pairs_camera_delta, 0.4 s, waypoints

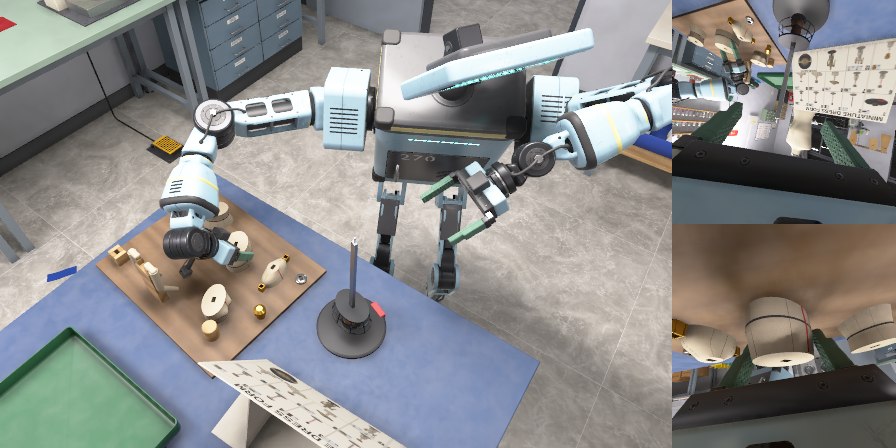R -260 63 1306, 38 9 92, -81 -45 38, 77. L 211 -14 1005, -83 53 17, 34 72 -60, 110. Base. Camera 1092, 0 -65 -76

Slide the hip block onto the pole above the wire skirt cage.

R: position x=+13 y=-45 z=-67 rotation rx=-0.1 ry=+3.6 rz=+4.5 grip=-10 | L: position x=+0 y=+0 z=+0 rotation rx=+0.0 ry=+0.1 rz=+0.1
